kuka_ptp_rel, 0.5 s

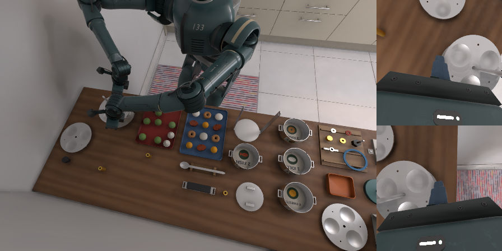R joints 110 28 -124 108 -104 80 127, 487 -190 88, 32 -37 -87, -73 -68 2, 0. L joints 95 5 -109 63 -85 47 13, 617 -63 93, 36 -35 -87, -72 -70 -2, 0. Torso joints 342. Base. Camera 568 455 833, -24 -29 -93, -67 74 -6

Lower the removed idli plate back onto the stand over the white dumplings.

R: PTP_REL {A1 -0.53, A2 1.99, A3 -1.17, A4 2.87, A5 -2.24, A6 -0.40, A7 1.70}
R: GRIP(1.9)
L: PTP_REL {A1 -1.70, A2 0.35, A3 0.43, A4 -2.61, A5 0.66, A6 -0.28, A7 -3.38}
